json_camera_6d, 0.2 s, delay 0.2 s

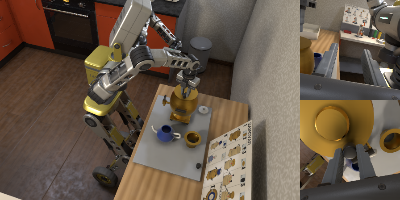R 188 -35 1348, -4 68 73, 79 46 -39, 22. L 96 -232 1495, -36 58 -73, -93 -30 22, 40. Base. Camera 1202, 5 -68 -73
{"right": {"position": [0.188, -0.035, 1.348], "rotation": [0.606, -0.562, 0.563, 0.794, 0.465, -0.391], "gripper": 0.022}, "left": {"position": [0.096, -0.232, 1.495], "rotation": [0.093, -0.760, -0.644, -0.928, -0.300, 0.221], "gripper": 0.040}, "base": [0.000, 0.000, 0.000]}

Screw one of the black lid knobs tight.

{"right": {"position": [0.188, -0.033, 1.350], "rotation": [0.698, -0.501, 0.511, 0.715, 0.530, -0.457], "gripper": 0.037}, "left": {"position": [0.096, -0.232, 1.494], "rotation": [0.093, -0.759, -0.644, -0.928, -0.300, 0.220], "gripper": 0.040}, "base": [0.000, 0.000, 0.000]}
